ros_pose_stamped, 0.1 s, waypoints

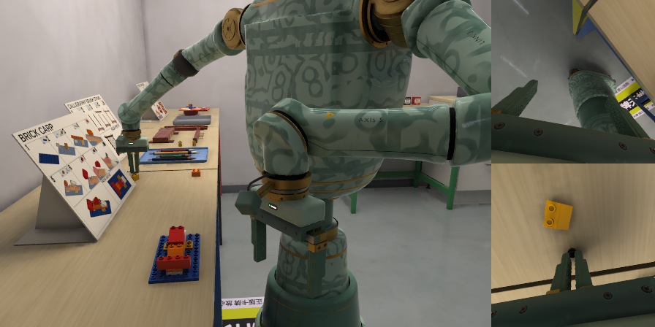R 214 -714 20, 1 -1 -100, 86 -51 1, 8. L 336 256 107, 0 0 -100, 0 -100 0, 110. Base. Camera 678 628 410, -57 -78 -26, -80 59 -2
right_pose: {position: {x: 0.2136, y: -0.7144, z: 0.0202}, orientation: {x: 0.870, y: 0.493, z: 0.001, w: 0.005}}
right_gripper: {position: 0.0080}
left_pose: {position: {x: 0.3355, y: 0.2563, z: 0.1066}, orientation: {x: -1.000, y: 0.000, z: 0.000, w: 0.000}}
left_gripper: {position: 0.1100}
base: {forward: 0.0000, left: 0.0000, turn_left: 0.000}

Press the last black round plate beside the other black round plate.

right_pose: {position: {x: 0.2134, y: -0.7141, z: 0.0197}, orientation: {x: 0.867, y: 0.498, z: 0.001, w: 0.005}}
right_gripper: {position: 0.0003}
left_pose: {position: {x: 0.3360, y: 0.2563, z: 0.1073}, orientation: {x: -1.000, y: 0.000, z: 0.000, w: 0.000}}
base: {forward: -0.0003, left: -0.0003, turn_left: -0.001}
